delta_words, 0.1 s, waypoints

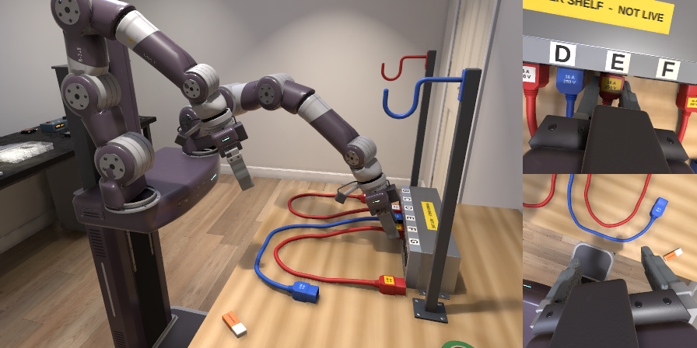R -53 305 758, 34 94 7, 22 0 -98, 94. L 320 483 795, 41 90 -14, -33 0 -95, 33. Base. Camera 540, -1 37 93, 100 3 0

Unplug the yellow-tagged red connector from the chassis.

R left 1 up 1 away 2 tipaway 0 L left 7 up 1 near 3 ccw 4 close 32 B500500501
